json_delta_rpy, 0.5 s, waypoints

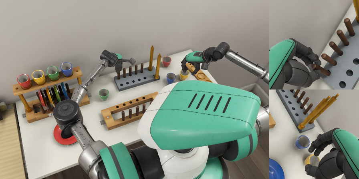R 461 -318 986, 1 0 -100, 86 50 0, 26, tips 15 26 124, 24 67 125, 6 67 125, -10 40 66, -22 39 59. L 642 -5 934, -1 -1 -100, -87 50 0, 4, tips 15 -38 124, 25 -59 126, 6 -54 124, -10 -40 63, -21 -39 57. Base. Camera -208 277 1946, 55 -25 -80, -39 -92 2

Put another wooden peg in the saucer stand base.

{"right": {"position": {"x": -1.2, "y": 0.2, "z": 0.4}, "thumb": {"thumb_x": 0.1, "thumb_y": 0.0, "thumb_z": 0.0}, "index": {"index_x": 0.0, "index_y": 0.1, "index_z": 0.0}, "middle": {"middle_x": 0.0, "middle_y": 0.1, "middle_z": 0.0}, "ring": {"ring_x": -0.2, "ring_y": -0.2, "ring_z": -0.9}, "little": {"little_x": 0.2, "little_y": 0.0, "little_z": 0.1}}, "left": {"position": {"x": -55.3, "y": 23.2, "z": 40.0}, "grip": 0.00, "thumb": {"thumb_x": 1.3, "thumb_y": -10.6, "thumb_z": -3.5}, "index": {"index_x": -2.1, "index_y": 8.9, "index_z": -3.0}, "middle": {"middle_x": 0.0, "middle_y": 3.0, "middle_z": -1.3}, "ring": {"ring_x": 0.1, "ring_y": -0.5, "ring_z": -5.2}, "little": {"little_x": 0.2, "little_y": -0.5, "little_z": -3.6}}, "base": {"forward": -0.1, "left": -0.4, "turn_left": 0.0}}
